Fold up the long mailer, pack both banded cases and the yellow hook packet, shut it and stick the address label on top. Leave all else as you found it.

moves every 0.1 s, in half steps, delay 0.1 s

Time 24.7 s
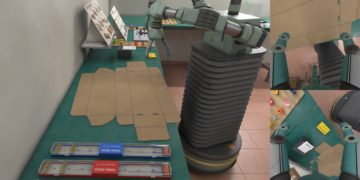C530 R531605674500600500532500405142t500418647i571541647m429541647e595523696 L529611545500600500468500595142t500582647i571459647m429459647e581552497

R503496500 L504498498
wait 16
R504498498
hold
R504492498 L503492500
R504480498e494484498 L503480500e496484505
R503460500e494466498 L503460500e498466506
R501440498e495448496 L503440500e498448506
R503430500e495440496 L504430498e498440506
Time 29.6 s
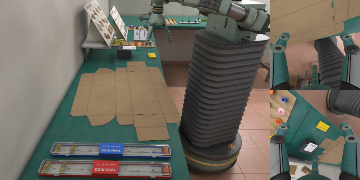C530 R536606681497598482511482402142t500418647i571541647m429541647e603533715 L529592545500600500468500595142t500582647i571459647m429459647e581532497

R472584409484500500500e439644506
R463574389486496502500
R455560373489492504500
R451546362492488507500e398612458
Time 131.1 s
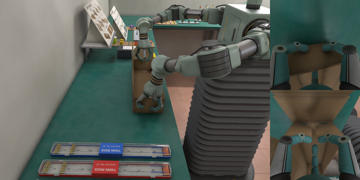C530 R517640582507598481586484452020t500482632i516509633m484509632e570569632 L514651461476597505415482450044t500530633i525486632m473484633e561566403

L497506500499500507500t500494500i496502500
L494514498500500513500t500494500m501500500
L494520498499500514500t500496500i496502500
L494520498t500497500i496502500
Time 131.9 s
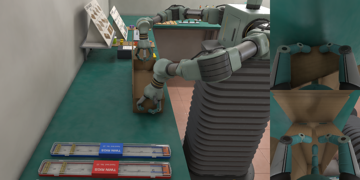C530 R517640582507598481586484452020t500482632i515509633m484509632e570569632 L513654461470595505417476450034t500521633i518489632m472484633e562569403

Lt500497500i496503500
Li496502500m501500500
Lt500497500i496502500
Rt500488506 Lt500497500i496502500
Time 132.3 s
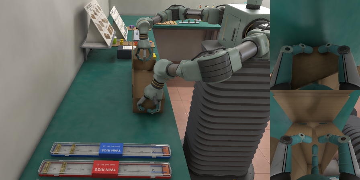C530 R517640582507598481586484452020t500482632i516509633m484509632e570569632 L513654461469595505417476450029t500519633i513492633m471483633e562569402

Li496502500
Lt500497500i499500500
L500496500497500500500t500497500i500499500
L500492500t500497500
L500496500496498499500t500497500
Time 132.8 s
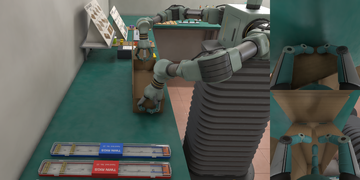C530 R517641582507598481586484452020t500482632i515509632m484509632e570569632 L513654461469595505417476450025t500515633i511494633m471483633e562569402

L500504500t500496500
L500512503t500496500
L502518501t500496500
L502518501t500495500
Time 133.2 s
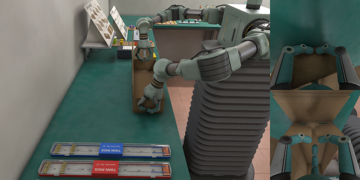C530 R517641582507598481586484452020t500482632i515509632m484509632e570569632 L513654460469595503417475450023t500511633i511493633m470483633e562569403

Rt500489507 Lt500499498i498502498m505503499
L500512503t500494494i490506492m515508494
Lt500489490i483510486m523512489
Lt500485488i482510485m527514486
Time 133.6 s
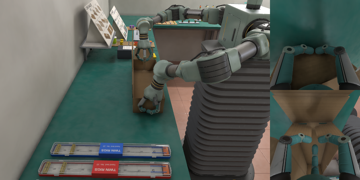C530 R517640582507598481586484452020t500482632i515509632m484509632e570570632 L513656460469595503417475449022t500510633i509495631m468483633e562570403

Li485506489
Li485507487m523512488
Lt500486490i484508486
Ri512506506 Lm513508492
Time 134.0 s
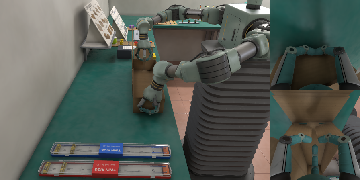C530 R517640582508598481586484452020t500482632i515509632m484509632e570570632 L512657460469595503418475449008t500507630i506497629m481489629e562570403

Lt500486491i484509486m512508492
Lt500488493i486508489m509506495
Ri512506507 L505504507499502502500t500490495i488507491m507504497
Rt500490507 L503508505497502500500t500491495i489507492m505503497
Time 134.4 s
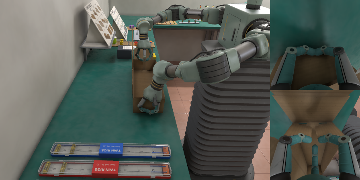C530 R517640582507598481586484452020t500482632i516509632m484509632e570569632 L512657460470595502418475449005t500506630i505497630m484490629e562570403

L503512505i490506493m505503498
L503518505t500492496m504503498
Ri511507507 L503524505i491506494m504502498
L503528505m503502498
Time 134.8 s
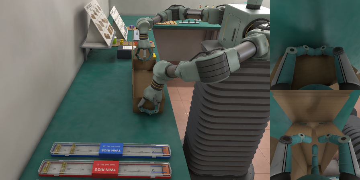C530 R517640582507598481586484452020t500482632i516509632m484509632e570569632 L512657460469595501417474450005t500505631i505496631m483490629e561570404

L503532505t500493496i491505494
L503536505
L503538505
L503540505
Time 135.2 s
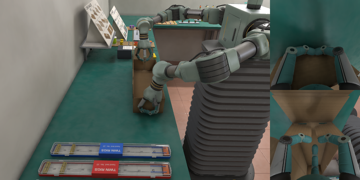C530 R517640582507598481586484452020t500482632i515508632m484509632e570570632 L512658460470596501417475449005t500506632i506497631m483491628e561571404

L505542504m503501500
L503542502i492505494
Ri512508508 L503542502
hold
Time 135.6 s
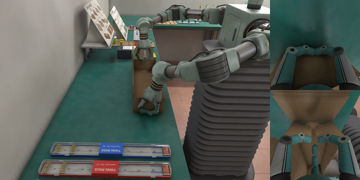C530 R517641582507598481586484452020t500482633i515508632m484509632e569570631 L513658460472596501417476449005t500506632i506497631m483491629e561571405

hold
Rt500491506 L503530502t500496498i495502497m502500500
L502516504t500499500i499500500m501500500
Ri513508508 L500506503t500501500i501499500m499499500
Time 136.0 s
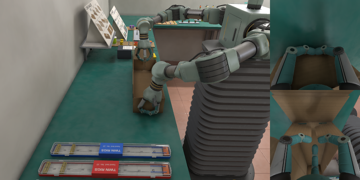C530 R517641582507598481586484452019t500482632i515509632m484509632e569570631 L513658460472596502417477449006t500507632i506497631m483491629e561571405

L500498503t500502500i502498500m498499500e501498498
Rt500490506 L499494504t500504500i503498500m496498500e500496500
Ri514507507 L501492506t500511501i509494500m493496501e499496502
Rt500489506 L502492507t500521499i518489500m486491512e499498502
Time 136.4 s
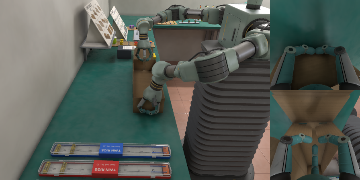C530 R517641582508598481586484452019t500483632i515509633m484509632e570570632 L513658460472596502417476450012t500511633i509495632m481490629e561571405

L502490507500500503500t500521500i517490500m487491512e496496505
L503462505499500492500t500512500m492494507
Rt500488506 L506430505499500479500t500503501i505497501m499499499
L508398506496500469500t500499500i501499501m501501496
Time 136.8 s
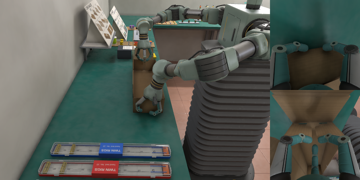C530 R517641582508598481586484452019t500483632i515509633m484509632e570570632 L513655461472596501417477450050t500532633i526485632m468481640e561569405

L514384508496500463500t500499499m503502494
Ri514508507 L514384511495500461500m504502495
L514396518498500460500m504502497
L509440527501500470500
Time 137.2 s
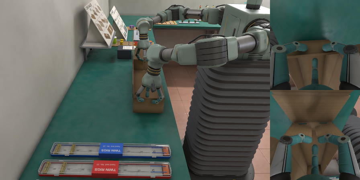C530 R517641582508598481586484452019t500483632i515508632m484509632e570570632 L515639461490599499414491450046t500530632i526485633m472484634e559558407

L507486536m501501499
L505522529
Rt500488507 L502536520
Ri515509508 L500534510
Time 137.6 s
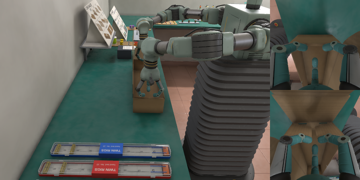C530 R517641582508598481586484452019t500483632i515508632m484509632e570570632 L516636466500600500413500450045t500531632i526485633m474485633e556555411

Rt500487507 L499528504
L500520503
L502520501i498501500m503501499
L502518501498500499500t500498500i495503499m506503497
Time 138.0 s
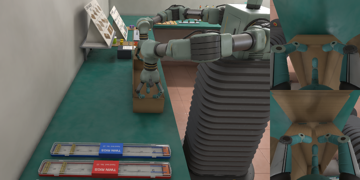C530 R517641582507598481586484452019t500482632i515508632m484509632e570570632 L516638466500600500413500450045t500530631i526485631m474485632e555557413

Ri515510508 Lt500495500i492505498m509505496
Lt500495500m506504497
Ri515510508 Lt500497501i498502501m501501500
Ri515510508 Lt500500502i502499502m497499501
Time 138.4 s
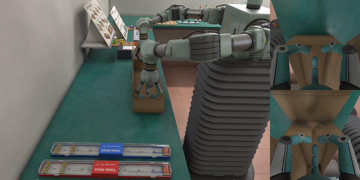C530 R517641582508598481586484452019t500482632i515508632m484509632e570570632 L515639466499600499414499450031t500526629i519489629m481489629e555557413

R506512505 Lt500502503i505498503m496497502
R509466507i515511508 Li505497503m496497502
R511412511500500500500 Lm497498502
R507366533498500506500 Lt500503503i505496503
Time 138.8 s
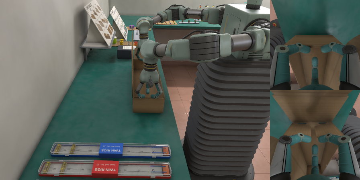C530 R517639582508598481586484452026t500477635i520511636m484509632e570569632 L515639466499600499414499450034t500526629i520489629m477487631e555557413

R500344558496502512500t500503499i501501500 Lt500503504i505496504m498499501
R499366601487502513500t500510495i490493494
R499404637477502513500t500510495i488491493
R504448666468502508500t500506496i491493494 Lt500503503
